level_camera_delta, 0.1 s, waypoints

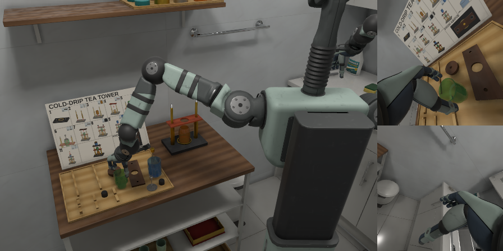R 611 451 1178, 0 100 0, 1 0 100, 81, tips 13 -10 103, 18 89 104, 3 90 105, -11 90 102. L -274 788 943, 0 100 0, 78 1 -63, 68, tips 13 1 104, 20 -79 105, 5 -79 105, -8 -34 55. Base. Camera 879, 0 52 85, 100 0 0

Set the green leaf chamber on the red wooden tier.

R500500500500500500500 L500516499500500500501t500500500i500500500m500500500r500500500 B500499500
